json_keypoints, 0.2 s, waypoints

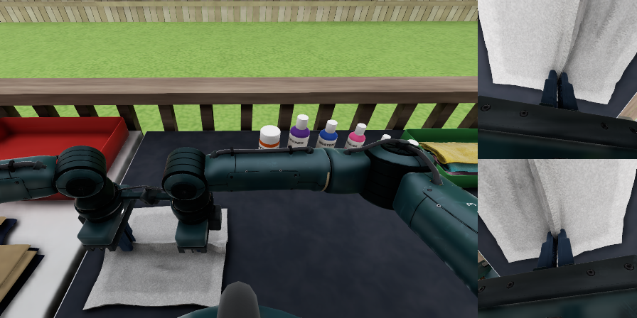R 352 76 31, 1 0 -100, 100 -1 1, 5. L 354 230 31, -1 0 -100, -100 1 1, 4. Base. Head 0 42. Camera 113 0 481, 74 0 -67, 0 -100 0
{"right": {"points": [351.1, 76.4, 150.9, 339.6, 76.5, 30.9, 364.1, 76.3, 31.0]}, "left": {"points": [354.5, 230.9, 150.5, 341.7, 230.5, 30.6, 366.1, 230.3, 30.5]}, "base": [0.0, 0.0, 0.000], "head": [-0.001, 0.731]}

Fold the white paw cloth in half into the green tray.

{"right": {"points": [351.1, 76.7, 171.9, 339.8, 76.5, 51.9, 363.9, 76.3, 52.0]}, "left": {"points": [354.4, 230.7, 171.5, 341.7, 230.5, 51.6, 366.0, 230.3, 51.5]}, "base": [0.0, -0.1, 0.000], "head": [-0.004, 0.733]}
